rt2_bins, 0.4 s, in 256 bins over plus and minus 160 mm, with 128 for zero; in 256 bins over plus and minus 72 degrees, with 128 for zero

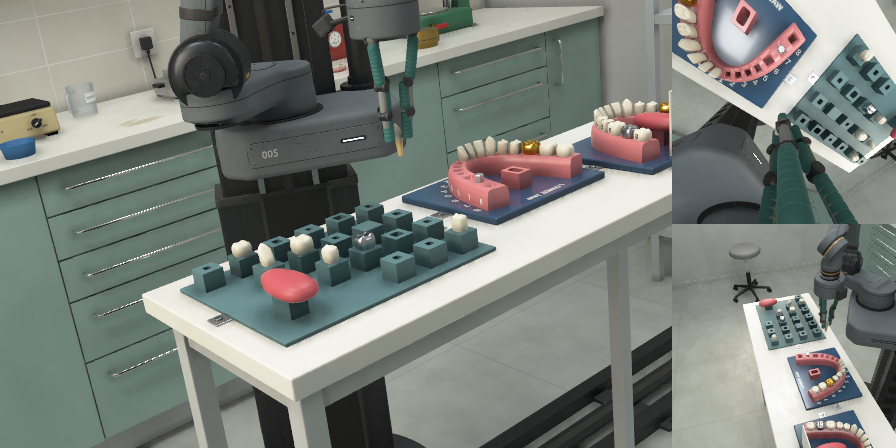R 238 157 95, 1 -2 -100, 94 34 0, 19. Base. Camera 1458 -62 390, -94 9 -32, 14 98 -14

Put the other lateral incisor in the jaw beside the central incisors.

0 94 189 125 128 128 135 223 128 128 128
